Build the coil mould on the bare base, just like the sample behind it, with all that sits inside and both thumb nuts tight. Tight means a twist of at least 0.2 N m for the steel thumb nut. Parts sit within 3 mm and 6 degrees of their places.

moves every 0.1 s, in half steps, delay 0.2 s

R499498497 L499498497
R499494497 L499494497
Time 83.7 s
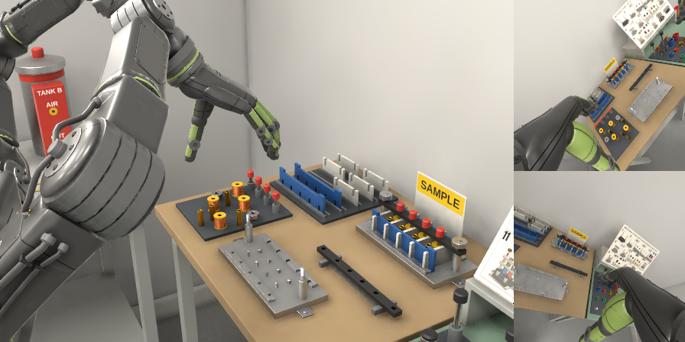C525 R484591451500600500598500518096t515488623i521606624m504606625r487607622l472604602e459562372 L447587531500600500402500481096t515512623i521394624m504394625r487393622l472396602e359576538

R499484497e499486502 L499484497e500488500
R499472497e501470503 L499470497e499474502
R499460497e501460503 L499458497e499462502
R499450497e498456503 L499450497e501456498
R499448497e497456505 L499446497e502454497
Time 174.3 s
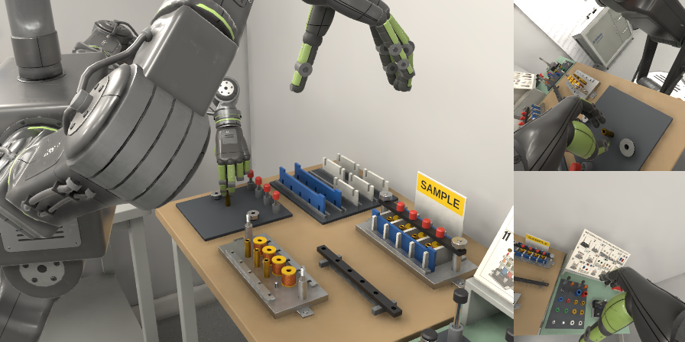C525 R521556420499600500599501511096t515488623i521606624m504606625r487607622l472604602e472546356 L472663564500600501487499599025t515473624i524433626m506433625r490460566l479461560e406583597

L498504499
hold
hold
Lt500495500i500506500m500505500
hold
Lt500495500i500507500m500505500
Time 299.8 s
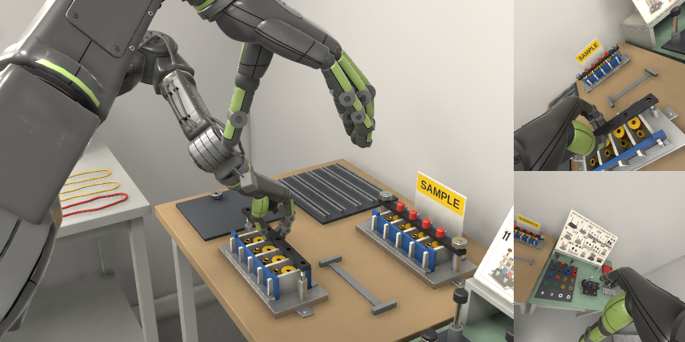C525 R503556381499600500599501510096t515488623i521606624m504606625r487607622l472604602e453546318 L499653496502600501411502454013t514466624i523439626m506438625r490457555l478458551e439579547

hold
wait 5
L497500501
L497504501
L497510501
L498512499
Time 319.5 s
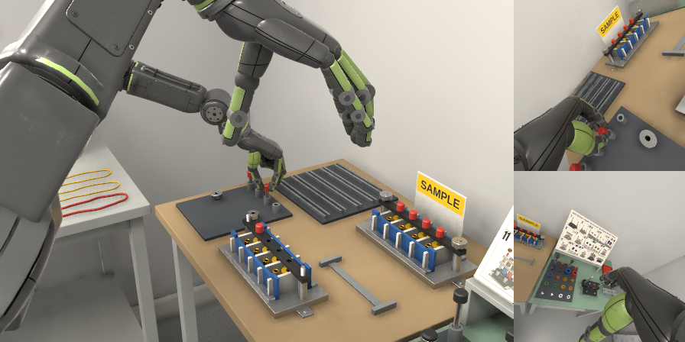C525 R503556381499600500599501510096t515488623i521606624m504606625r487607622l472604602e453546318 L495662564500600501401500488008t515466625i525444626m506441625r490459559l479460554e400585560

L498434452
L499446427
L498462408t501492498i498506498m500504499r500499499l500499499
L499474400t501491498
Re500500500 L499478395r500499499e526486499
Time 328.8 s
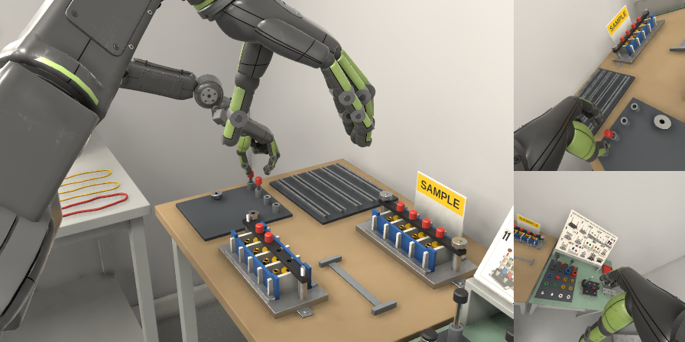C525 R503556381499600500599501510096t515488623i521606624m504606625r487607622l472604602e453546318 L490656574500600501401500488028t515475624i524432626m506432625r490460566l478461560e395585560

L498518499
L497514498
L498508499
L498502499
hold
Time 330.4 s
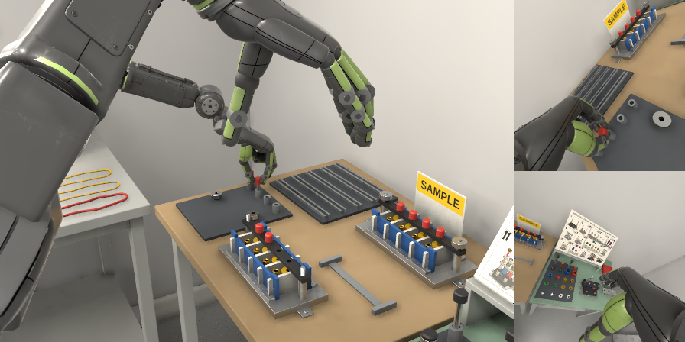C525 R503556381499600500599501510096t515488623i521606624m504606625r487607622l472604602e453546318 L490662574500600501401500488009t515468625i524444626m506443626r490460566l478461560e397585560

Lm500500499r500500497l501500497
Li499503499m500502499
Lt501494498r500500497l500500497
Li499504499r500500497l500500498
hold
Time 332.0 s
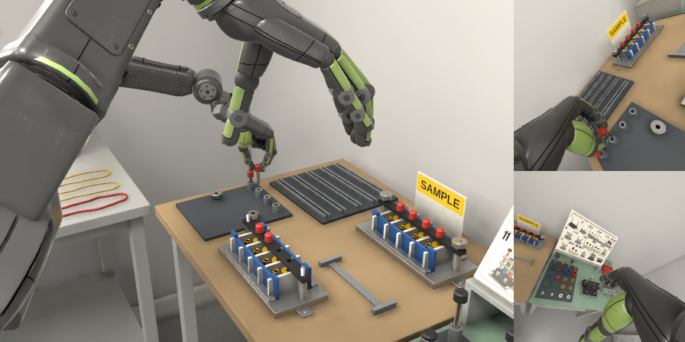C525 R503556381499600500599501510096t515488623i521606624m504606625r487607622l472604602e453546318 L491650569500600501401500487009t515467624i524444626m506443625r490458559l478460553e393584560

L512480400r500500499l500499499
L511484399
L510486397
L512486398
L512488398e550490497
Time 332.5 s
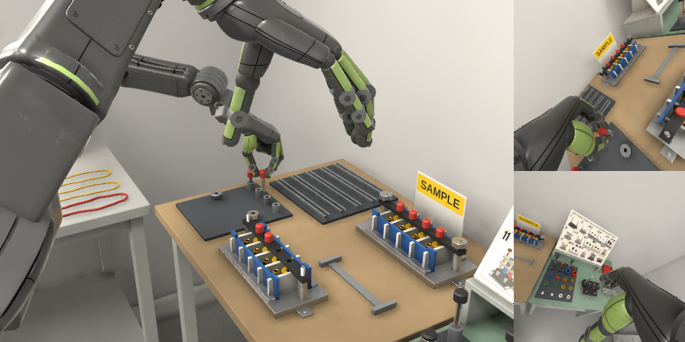C525 R503556381499600500599501510096t515488623i521606624m504606625r487607622l472604602e453546318 L494644544500600501401500487008t515467624i524445626m506443625r490458558l478459552e396584560

Re498496499 L512486398497500501500e559486495
L512486398e567488489
L510488401e572488485
L509488403e573490483
L510494408e577492476
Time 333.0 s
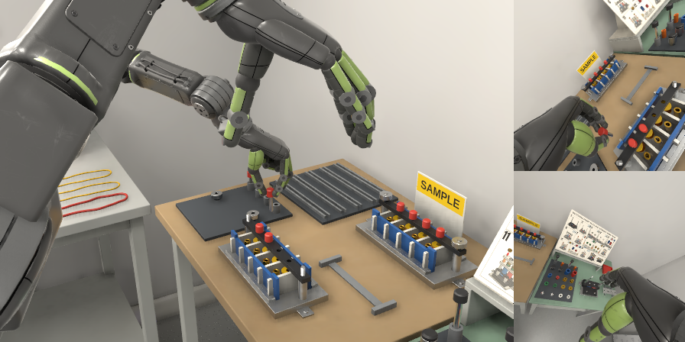C525 R503556381499600500599501510096t515488623i521606624m504606625r487607622l472604602e453546318 L498641518500600500401500487008t515467624i524445626m506443625r490458558l478459552e410581559

L509502417
L506510434
L502518453
L500522472
L499520490
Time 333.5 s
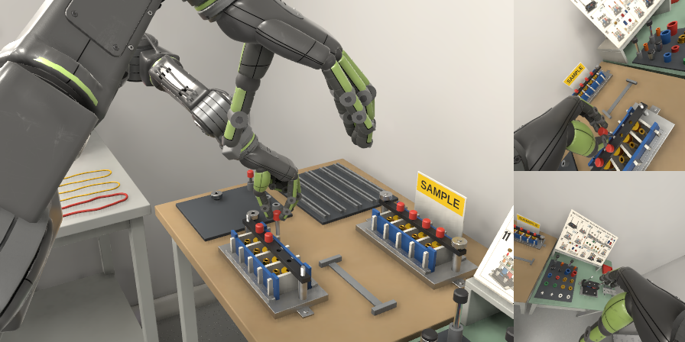C525 R504556381499600500599501510096t515488623i521606624m504606625r487607622l472604602e453546318 L501642494500600500401500487008t515467624i524445626m506443625r490458558l478459552e429580553

L498512499
hold
Lt502492498
hold
hold
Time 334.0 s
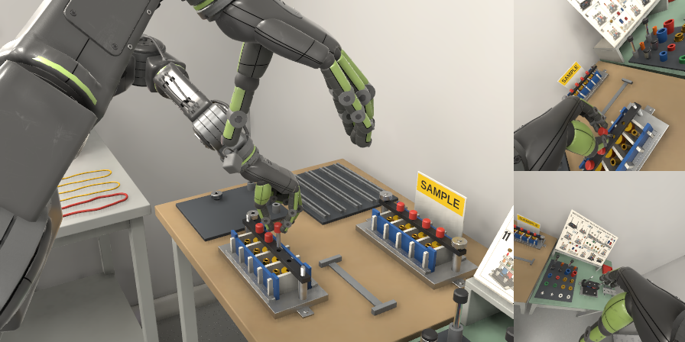C525 R503556381499600500599501510096t515488623i521606624m504606625r487607622l472604602e453546318 L501646491500600500401500487008t515467624i524445626m506443625r490458558l478459552e433582551

hold
hold
L499498502
hold
hold
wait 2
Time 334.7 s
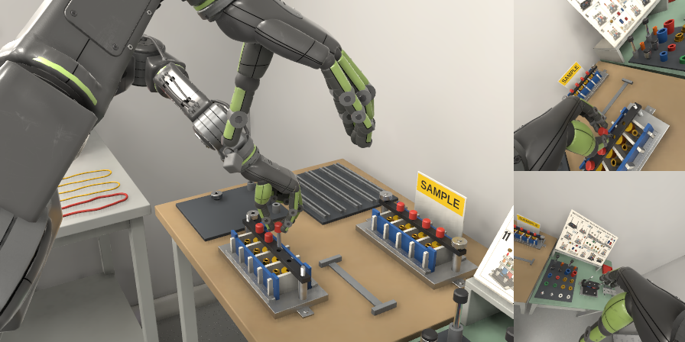C525 R503556381499600500599501510096t515488623i521606624m504606625r487607622l472604602e453546318 L502646492500600500401500487008t515467624i524445626m506443625r490458558l478459552e433582551

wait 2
L497502501498500503500
L499506502496500507500
L499510502t502492498m500502500
L497510501
L497510501
L498512499
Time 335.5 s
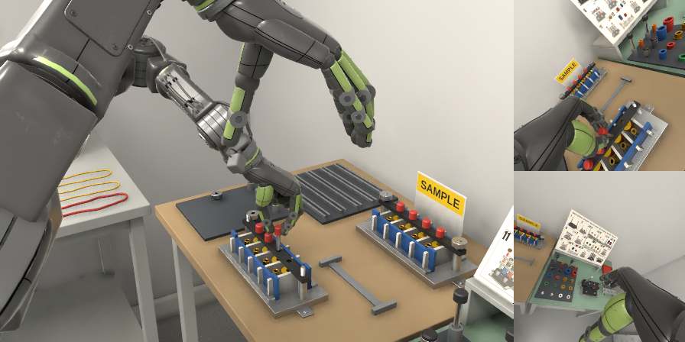C525 R503556381499600500599501510096t515488623i521606624m504606625r487607622l472604602e453546318 L501648492497600498401497487008t515467624i524444626m507443625r490458558l478459552e433582551

L498518499
L498520499
L498520499
L497520501
L497518501500498500500
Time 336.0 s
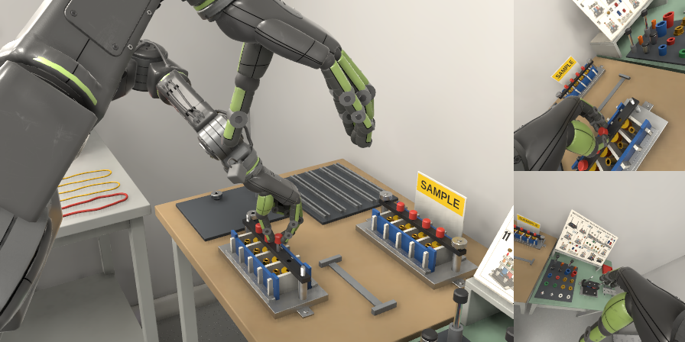C525 R503556381499600500599501510096t515488623i521606624m504606625r487607622l472604602e453546318 L502652492497600498401497487008t515467624i524444626m507443626r490458558l478459552e433584551

L498514499e506502497
L498506499500500500500e508496495
hold
hold
hold
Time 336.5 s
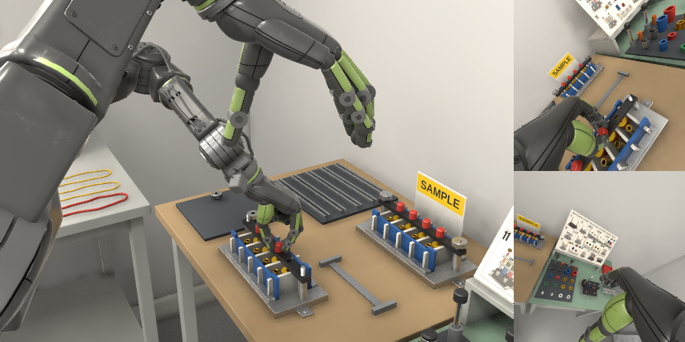C525 R503556381499600500599501510096t515488623i521606624m504606625r487607622l472604602e453546318 L501657492497600498401497487008t515467624i524444626m507443626r490458558l478459552e434585550

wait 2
Lt501496499i499503499m500502499
Lt500501500i500501500m500501500
Lt500502500i500498500m500498500
Lt500504500i500496500m500495500
Lt500507500i500488500m500490500r500500502l500500502
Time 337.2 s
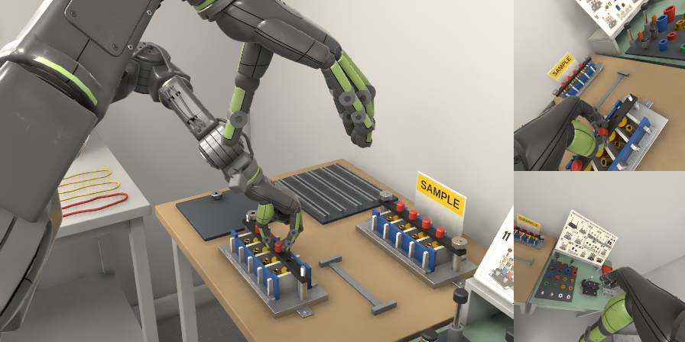C525 R503556381499600500599501510096t515488623i521606624m504606625r487607622l472604602e453546318 L501656492497600498401497487010t515469625i525444626m507443626r490458558l478459552e434585550

L497494501t500505500i500490500r500500503l500501504
L496476502t500501500i499494500m500496500r500501504
L497456510t500501500i499497500m500497500r500500504l501502503
L492452537500498500500r500500502l501501503
L485458568500496500500t500501500r500500502l501501503
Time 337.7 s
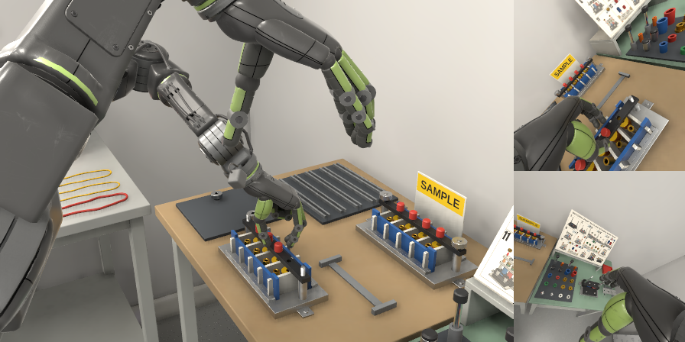C525 R503556381499600500599501510096t515488623i521606624m504606625r487607622l472604602e453546318 L501653493497600498401497487026t515474625i524433626m507433626r490459561l478460556e434584550

L480474588501496498500r500500502
L480488597501496498500
L480496604501494498500r500501501
L482500605501494498500r500501501
L480502604502494501500
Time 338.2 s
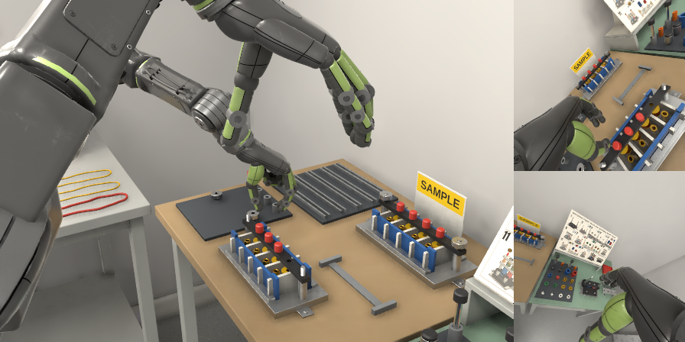C525 R503556381499600500599501510096t515488623i521606624m504606625r487607622l472604602e453546318 L497646514498600499401498483028t515475625i524431626m507431626r490458564l479461559e416582557

L480502604503494499500r500501501
L481502603
L479500602501496498500
L480500604501494498500
L480500604501494498500
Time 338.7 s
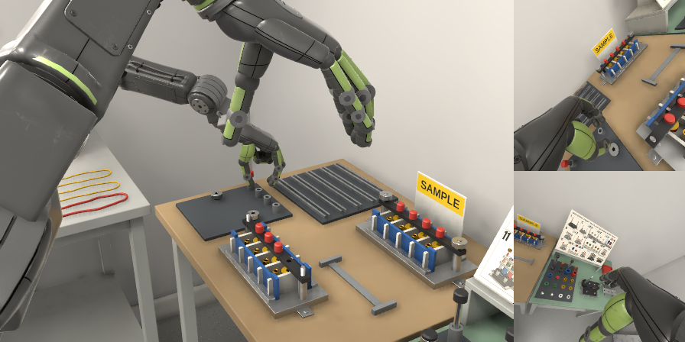C525 R503556381499600500599501510096t515488623i521606624m504606625r487607622l472604602e453546318 L493647541498600500402498479029t515475625i524431626m507431626r490460566l479461559e398584560

L479502602503494499500
L481502595503494499500
L483508588501494498500
L485514577501496498500
L489522558503498499500
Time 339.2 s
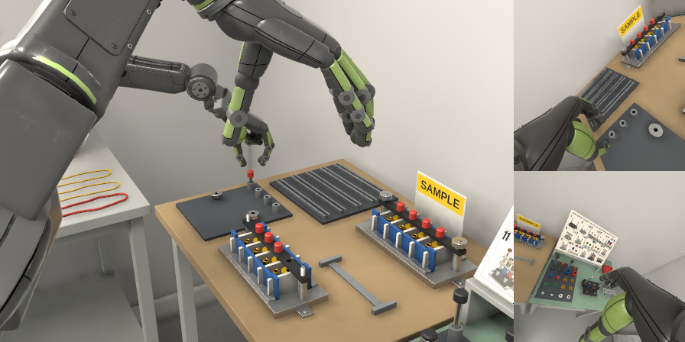C525 R503556381499600500599501510096t515488623i521606624m504606625r487607622l472604602e453546318 L487648572499600500404499473029t515475625i524431626m507431626r490460566l479461559e390584559

L492526537503498499500
L495522516
L498516503
L498508499
hold
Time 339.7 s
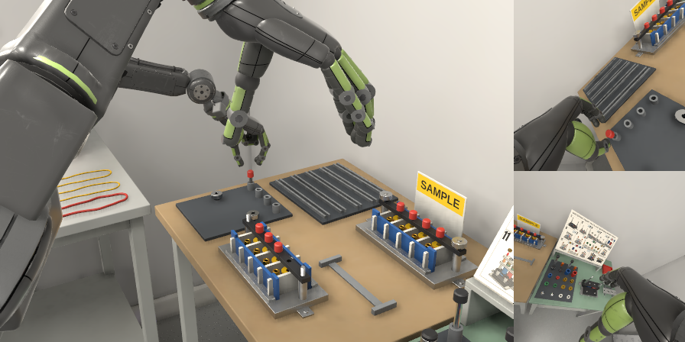C525 R503556381499600500599501510096t515488623i521606624m504606625r487607622l472604602e453546318 L485655584500600501404500471029t515475625i524431626m507431626r490460566l479461559e391585560

hold
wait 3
L499496495
hold
hold
hold
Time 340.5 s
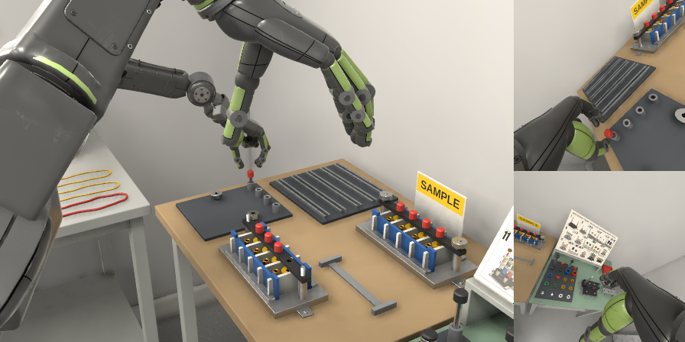C525 R503556381499600500599501510096t515488623i521606624m504606625r487607622l472604602e453546318 L485656584500600501404500471029t515475625i524431626m507431626r490460566l479461559e391585560

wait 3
L498506499
L498514499
L498520499
L499518497
L499514497
L498508499500498500500
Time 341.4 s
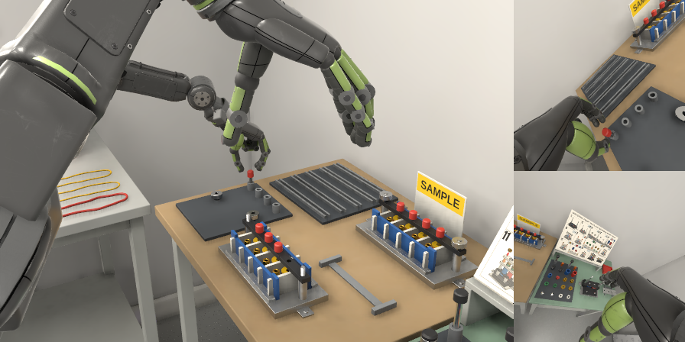C525 R503556381499600500599501510096t515488623i521606624m504606625r487607622l472604602e453546318 L485659584500600501404500471029t515475625i524431626m507431626r490460566l479461559e392585560

L497504498
L497498498500500500500
hold
L498496499t500494500i500507500m500506500
L499498497
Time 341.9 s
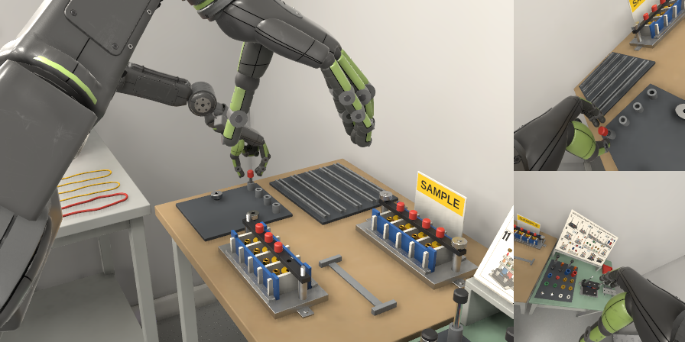C525 R503556381499600500599501510096t515488623i521606624m504606625r487607622l472604602e453546318 L485662584499600501404500471029t515475625i524431626m507431626r490460566l479461559e393585560

Lt500494500i500507500m500506500
Lt500495500i500507500m500506500
Lt500495500i500507500m500506500
Lt500495499i500507499m500506499
Lt500498499i500503499m500502499
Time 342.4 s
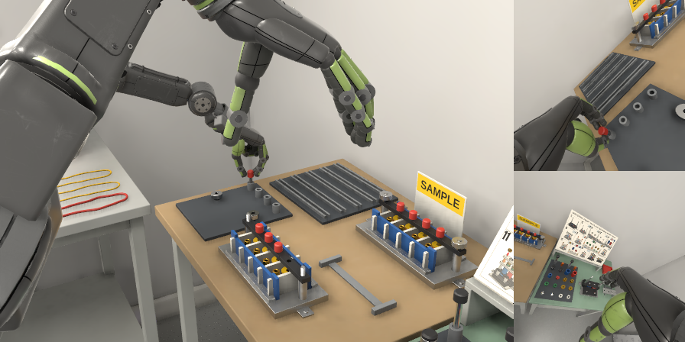C525 R503556381499600500599501510096t515488623i521606624m504606625r487607622l472604602e453546318 L485662584499600501404500471014t515468625i524440626m507439626r490460566l479461559e393585560

Lt501493498i499503498m499503498r500500499
Lt501491497i499504498m499503498r500500497l500500497
Ll501500497
Lt501492498i499504499r500500497
Lm500504499r500500497l501499498
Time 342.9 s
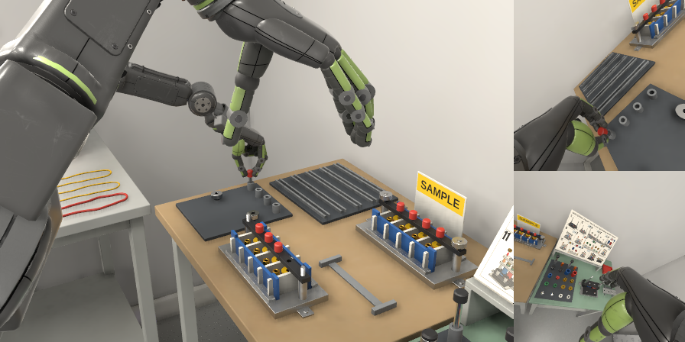C525 R503556381499600500599501510096t515488623i521606624m504606625r487607622l472604602e453546318 L485662584499600501404500471009t515466624i524444625m506442625r491460565l479461558e393585560

Ll500500498
Lr500500497l500500498
hold
L498494499r499499498l500499498
L497476498
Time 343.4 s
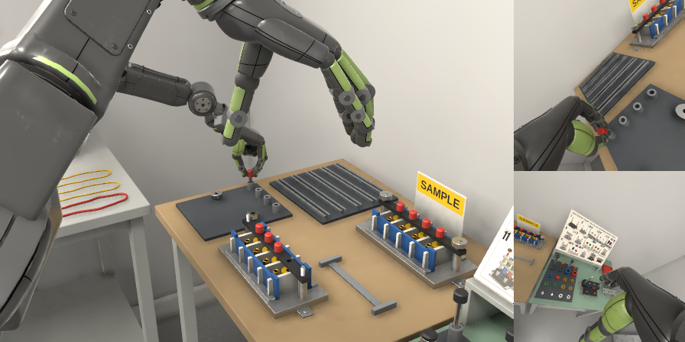C525 R503556381499600500599501510096t515488623i521606624m504606625r487607622l472604602e453546318 L485662584500600501404500471008t515466624i524444626m506442626r491460560l479461554e393585560

L499454495
L502440478500498500500r500499499l500499499
L507436457500494500500
L510450436500490500500
L515466416500488500500
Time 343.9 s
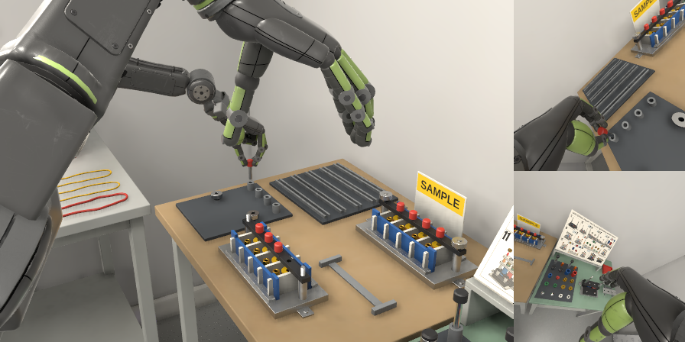C525 R503556381499600500599501510096t515488623i521606624m504606625r487607622l472604602e453546318 L486652581500600501405500469008t515466624i524444626m506442626r490459558l478459552e391584560

L518478406500488500500
L519484402500486500500
L518488399500484500500
L517488401502486501500
L517488401500486500500
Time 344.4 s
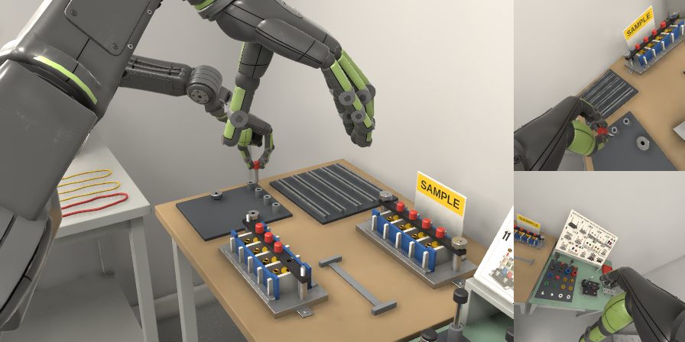C525 R503556381499600500599501510096t515488623i521606624m504606625r487607622l472604602e453546318 L491645557500600501409501458008t515466624i524444626m506442626r490459558l478459552e392584560

L518488399500484500500e569498497
L518490399499484502500e581496492
L520490400500486500500e587496486
L517490401502486501500
L516488402502486501500
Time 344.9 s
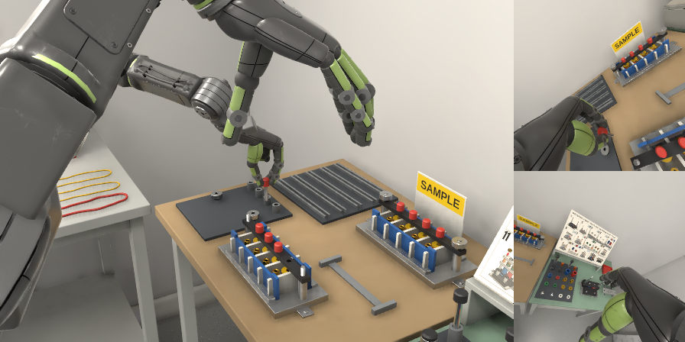C525 R503556381499600500599501510096t515488623i521606624m504606625r487607622l472604602e453545318 L496642533500600502416501446008t515466624i524444626m506442626r490459558l478459552e409584559

L517490401500486500500
L517490401499486502500
L518490404499486502500e599498443
L517494408502486501500e593496437
L514500418502488501500e582500437
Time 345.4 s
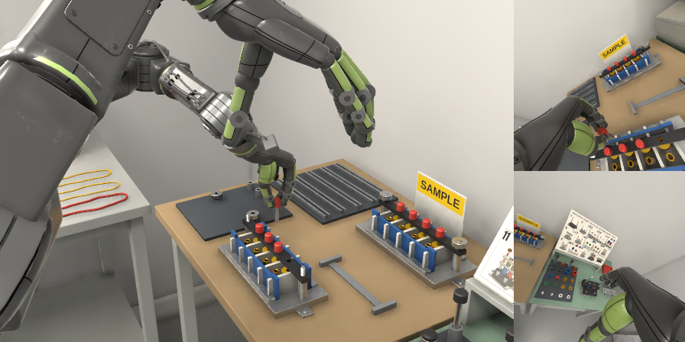C525 R503556381499600500599501510096t515488623i521606624m504606625r487607622l472604602e453546318 L501640505500600502424502435008t515466624i524444626m506442626r490459558l478459552e435585550

L512508428500490500500
L507516449500492500500
L505522468
L502522485500498500500
L498516496
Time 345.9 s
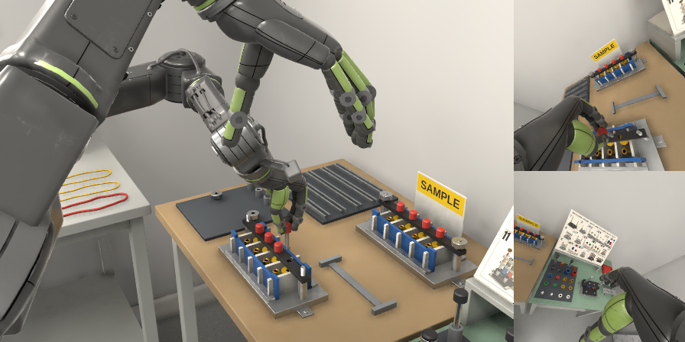C525 R503556381499600500599501510096t515488623i521606624m504606625r487607622l472604602e453546318 L505642484500600503431502427008t515466624i524444626m506442626r490459558l478459552e455586534

L497508501
hold
hold
hold
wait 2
L498498503
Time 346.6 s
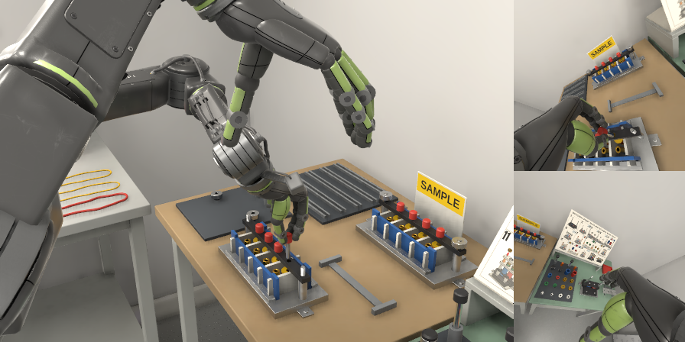C525 R503556381499600500599501510096t515488623i521606624m504606625r487607622l472604602e453546318 L506646482500600503432502427008t515466624i524444626m506442626r490459558l478459552e457588532

L498500503
hold
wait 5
L500500500501500498500
L501502498504500498500
L498506499
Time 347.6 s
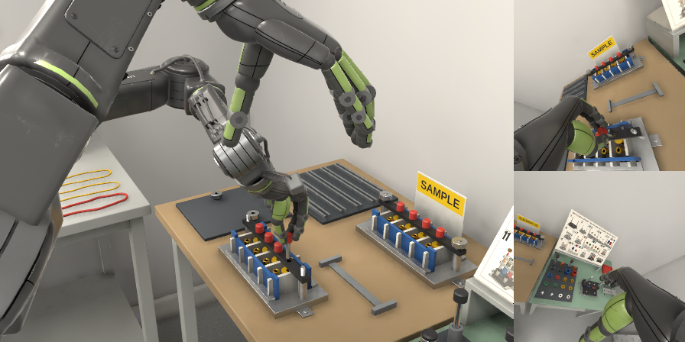C525 R503556381499600500599501510096t515488623i521606624m504606625r487607622l472604602e453546318 L506646483500600503432502427008t515466624i524444626m506442626r490459558l478459552e456588532

L498510499
L497512501
L497512501t500492498m500504498r500499499
L499516502
L499520502
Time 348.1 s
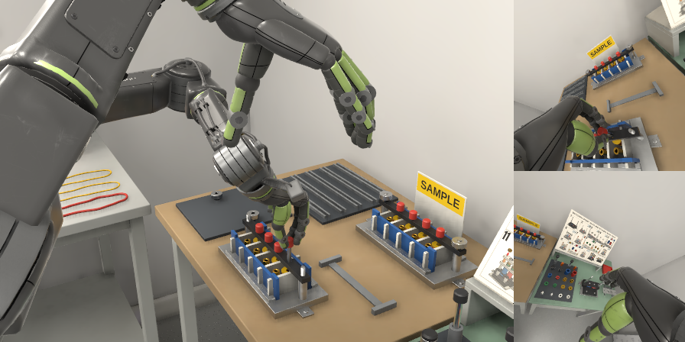C525 R503556381499600500599501510096t515488623i521606624m504606625r487607622l472604602e453546318 L506648482500600505432504427008t515466624i524444626m506442626r490459558l478459552e457590531

L497522501
L497520501
L497516501
L497512501
L499506502
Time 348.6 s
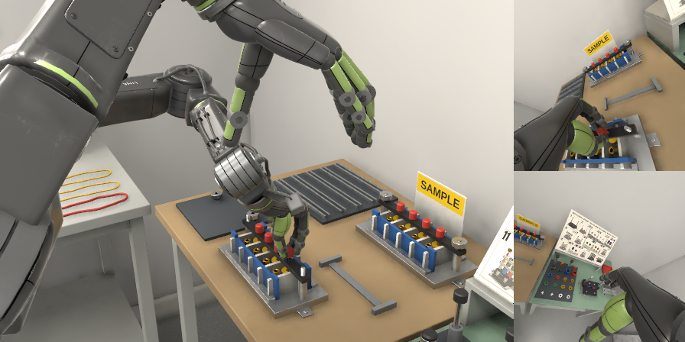C525 R503556381499600500599501510096t515488623i521606624m504606625r487607622l472604602e453546318 L506654483500600505432504427008t514466624i524444626m506442626r490458557l478459552e457593531

hold
hold
hold
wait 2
L498498499
hold
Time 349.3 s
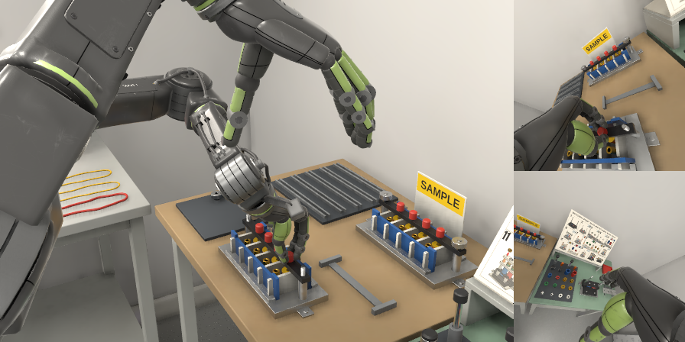C525 R503556381499600500599501510096t515488623i521606624m504606625r487607622l472604602e453546318 L506656483500600505432504427008t514466624i524444626m506442626r490458557l478459552e457594531

L497498501
Le500494500
hold
hold
hold
